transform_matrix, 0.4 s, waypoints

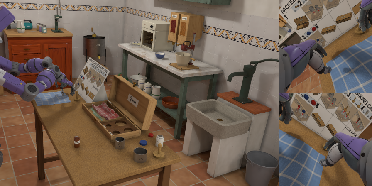R 619 -75 60, -1 0 -100, 100 -2 -1, 46, tips 15 16 124, 21 78 126, 4 78 125, -13 78 122. L 622 109 61, -2 0 -100, -100 3 2, 47, tips 15 -16 124, 21 -78 125, 4 -78 125, -13 -78 121. Base. Camera 41 -2084 877, 49 80 -35, 87 -49 8
right matrix: 0.025 1.000 -0.013 0.619 1.000 -0.025 0.000 -0.075 -0.001 -0.013 -1.000 0.060; gripper: 0.046; thumb: 0.015 0.016 0.124; index: 0.021 0.078 0.126; middle: 0.004 0.078 0.125; ring: -0.013 0.078 0.122
left matrix: -0.027 -0.999 -0.018 0.622 -1.000 0.027 -0.001 0.109 0.001 0.018 -1.000 0.061; gripper: 0.047; thumb: 0.015 -0.016 0.124; index: 0.021 -0.078 0.125; middle: 0.004 -0.078 0.125; ring: -0.013 -0.078 0.121
base: 0.000 0.000 0.000

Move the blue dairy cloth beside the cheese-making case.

right matrix: 0.025 1.000 -0.012 0.620 1.000 -0.025 0.000 -0.075 -0.001 -0.012 -1.000 0.011; thumb: 0.015 0.017 0.124; index: 0.021 0.077 0.126; ring: -0.013 0.079 0.122
left matrix: -0.026 -1.000 -0.016 0.625 -1.000 0.026 -0.001 0.109 0.001 0.016 -1.000 0.011; index: 0.021 -0.077 0.125
